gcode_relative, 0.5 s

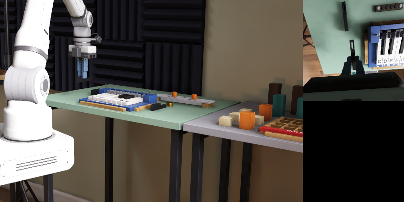R 448 298 875, 0 0 -100, 25 -97 0, 11. Base. Camera -552 -1255 1119, 65 73 -18, 75 -66 3

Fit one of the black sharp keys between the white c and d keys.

G91 G1 X34.1 Y-88.1 Z-4.2 A0.0 B0.0 C0.0 S8.3
